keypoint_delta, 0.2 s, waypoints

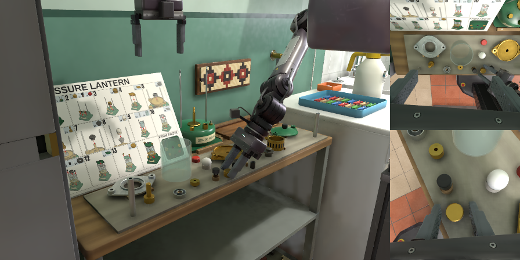R 96 407 811, -56 81 -18, -31 1 95, 41. L -88 72 816, -1 100 2, 81 0 58, 110. Base. Camera 433, 0 33 94, 100 0 0

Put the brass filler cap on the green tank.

R500500500494499519506499481 L500500500 B500500500
